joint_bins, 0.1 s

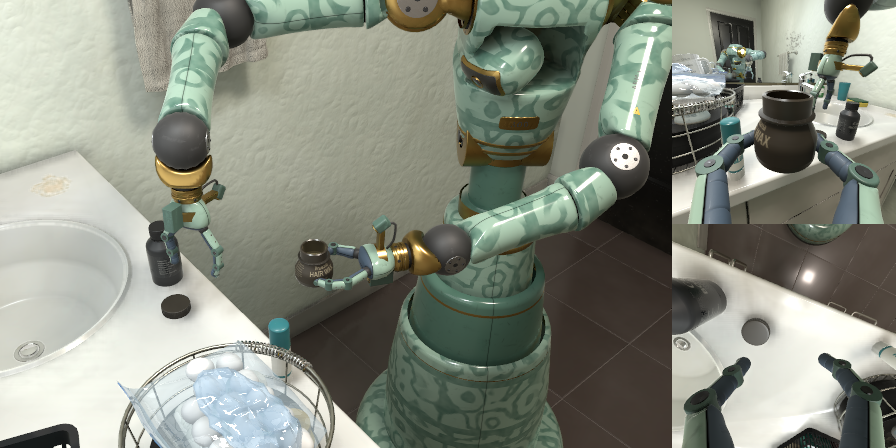R joints 15 86 -25 90 85 -70 -62, 329 -465 89, 10 -2 -100, 44 90 3, 53, tips 0 -32 97, 0 32 97. L joints 53 -11 -92 59 -126 -15 -94, 361 -304 107, 26 -97 2, -97 -26 -2, 38, tips 0 26 96, 0 -23 96. Torso joints 387. Camera 1020 -276 644, -82 -1 -58, 0 100 0

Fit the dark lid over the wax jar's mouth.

136 118 127 111 123 119 121 164 128 128 128 128 128 128 128 129 128 129 128 129 128 72 128 128 128 128 128 128 128
